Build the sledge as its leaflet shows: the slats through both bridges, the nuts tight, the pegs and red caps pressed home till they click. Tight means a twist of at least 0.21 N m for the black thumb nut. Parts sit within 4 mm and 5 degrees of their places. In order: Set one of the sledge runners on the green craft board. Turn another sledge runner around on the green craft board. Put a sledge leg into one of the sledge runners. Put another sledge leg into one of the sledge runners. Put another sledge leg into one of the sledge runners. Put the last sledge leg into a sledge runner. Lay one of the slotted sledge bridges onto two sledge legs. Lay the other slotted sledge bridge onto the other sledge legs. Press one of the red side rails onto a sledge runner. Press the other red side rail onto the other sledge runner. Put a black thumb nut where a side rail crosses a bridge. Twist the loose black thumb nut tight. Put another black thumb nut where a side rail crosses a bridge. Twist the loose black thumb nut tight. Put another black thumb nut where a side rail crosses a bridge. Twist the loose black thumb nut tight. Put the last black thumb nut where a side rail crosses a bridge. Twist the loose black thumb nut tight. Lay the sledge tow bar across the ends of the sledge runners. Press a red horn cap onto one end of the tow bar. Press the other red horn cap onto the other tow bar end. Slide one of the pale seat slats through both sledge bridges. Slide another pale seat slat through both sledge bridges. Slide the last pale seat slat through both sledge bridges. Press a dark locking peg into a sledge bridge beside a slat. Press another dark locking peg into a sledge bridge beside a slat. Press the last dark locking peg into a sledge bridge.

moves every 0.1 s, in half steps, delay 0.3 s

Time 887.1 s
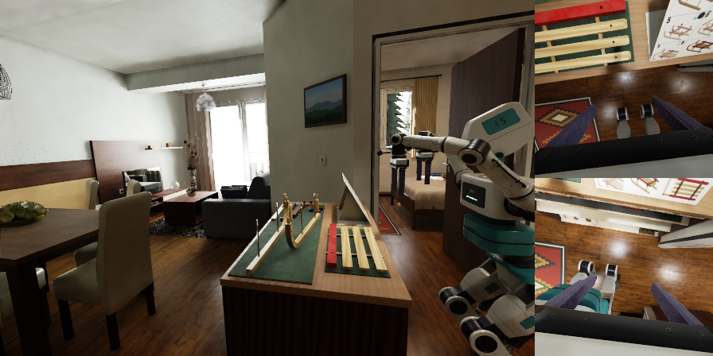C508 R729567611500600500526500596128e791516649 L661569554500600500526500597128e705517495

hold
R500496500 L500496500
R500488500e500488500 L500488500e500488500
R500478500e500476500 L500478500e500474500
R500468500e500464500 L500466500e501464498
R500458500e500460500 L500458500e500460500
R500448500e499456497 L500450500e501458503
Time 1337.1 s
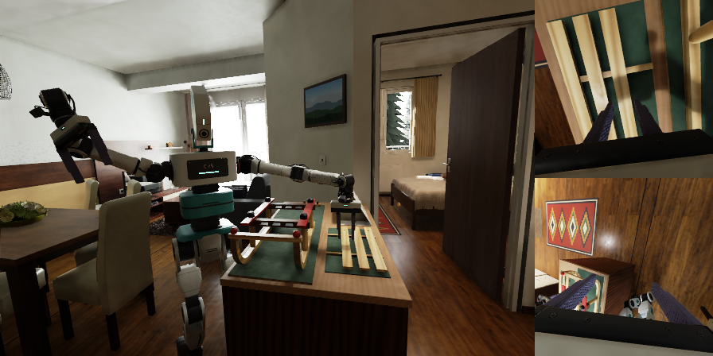C508 R360517448541591492412541521128e301492513 L586612523501600500404501529047e541542581

L499500497
hold
hold
hold
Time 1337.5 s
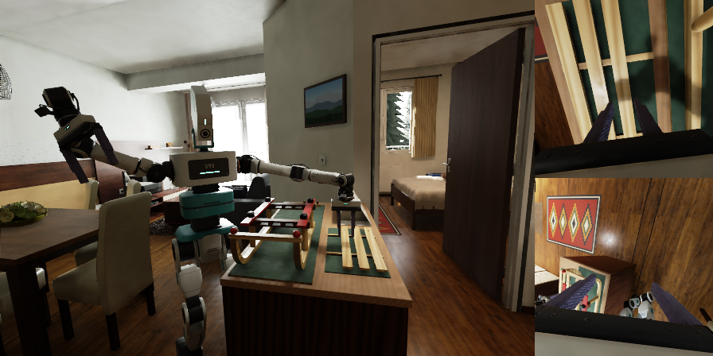C508 R363517447541591493411542519128e305492509 L587612527501600500404501527047e541542587

hold
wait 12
L496518499
L494538498
L494548498499500502500
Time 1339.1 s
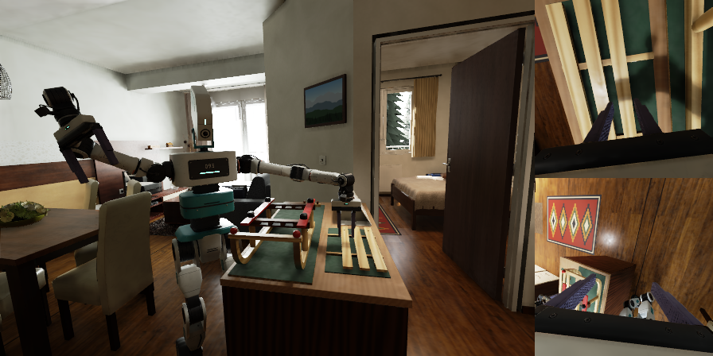C508 R364517447541591493411542519128e304492509 L588612527501600500404501527047e541542586

L498542499
L500526500
L500508500
hold
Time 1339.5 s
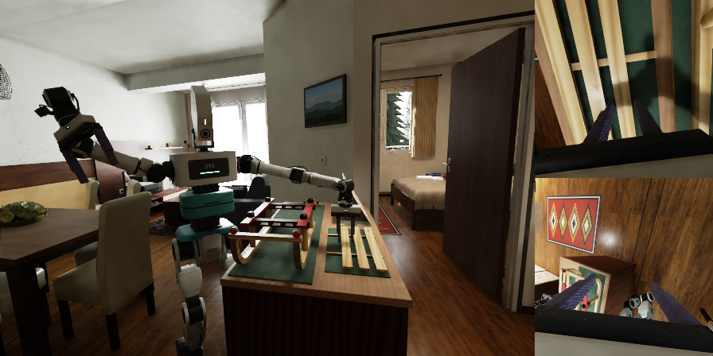C508 R364517447541591493411542519128e304492509 L587620527500600500404500527047e540544586

L500500500500500500460
L500500500500500500460
L500500500500500500460
hold
L500500500500500500460
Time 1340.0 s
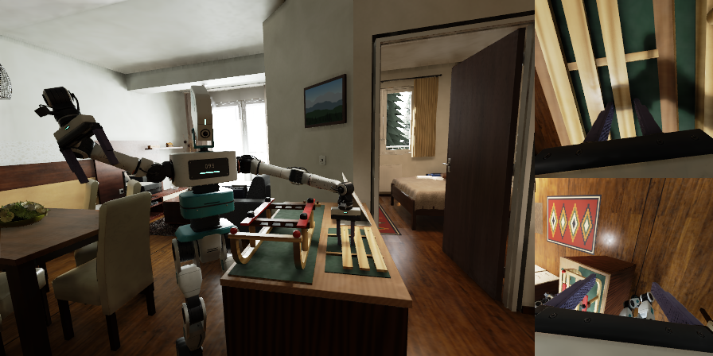C508 R364516447541591493411542519128e304492509 L587622527500600500404500527047e539546585

hold
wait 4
L499474504500502500500
L497444510500506500500
L496418520500514500500
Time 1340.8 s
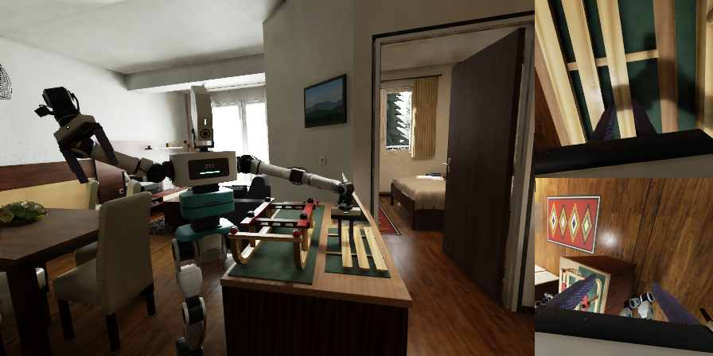C508 R364516447541591493411542519128e304492509 L587622527500600500404500527035e539546585

L493404527500522500500
L492398531500524500500
L490398532501524503500
L490398532501526503500
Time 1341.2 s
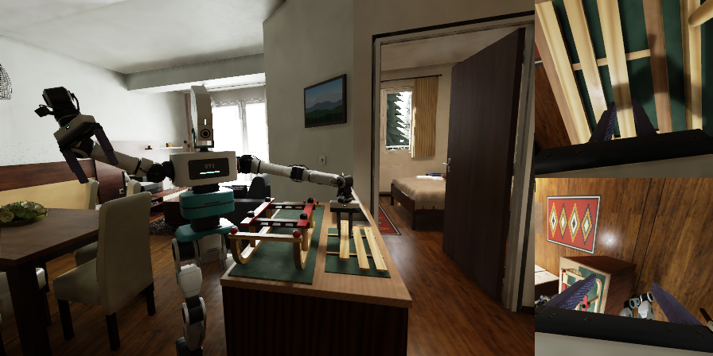C508 R364516447541591493411542519128e304492509 L586609530501600500406501535035e543540593

L492398531499526502500
L492402531499524502500
L492410533502524501500
L490436537502528501500
